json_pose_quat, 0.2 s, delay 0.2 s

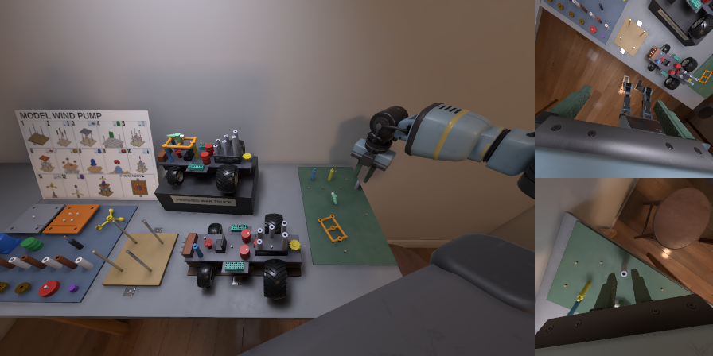R 522 -499 73, 0 0 -100, -90 -43 0, 26. L 367 225 464, 0 0 -100, 0 -100 0, 110. Base. Head -20 45. Camera 189 -28 536, 67 -24 -71, -34 -94 0
{"right": {"position": [0.522, -0.499, 0.073], "rotation": [0.000, 0.846, -0.533, 0.002], "gripper": 0.026}, "left": {"position": [0.367, 0.225, 0.464], "rotation": [0.000, 1.000, 0.000, 0.000], "gripper": 0.110}, "base": [0.000, 0.000, 0.000], "head": [-0.348, 0.785]}

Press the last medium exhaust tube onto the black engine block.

{"right": {"position": [0.522, -0.499, 0.048]}}
